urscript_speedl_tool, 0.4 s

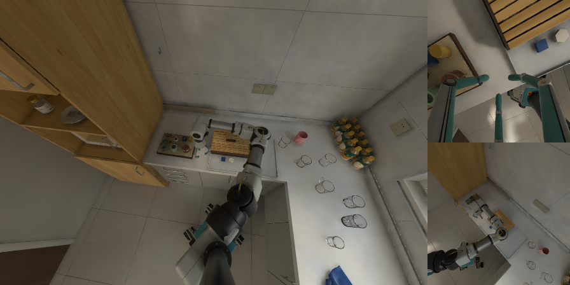R -97 961 481, -2 100 1, 42 1 -91, 52, tips 0 -33 199, 28 16 200, -28 16 200. Base. Head -46 59. Camera 1076, 0 86 51, 100 0 0

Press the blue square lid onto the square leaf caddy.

speedl(in_tool([0.204, 0.119, 0.022, 0.06, 0.11, -0.58]), a=5)
rq_move(175)
set_thumb([0.000, 0.000, 0.000])
set_index([0.000, 0.000, 0.000])
set_middle([0.000, 0.000, 0.000])
set_base([0.000, -0.001, 0.001])
set_head([0.00, 0.00])
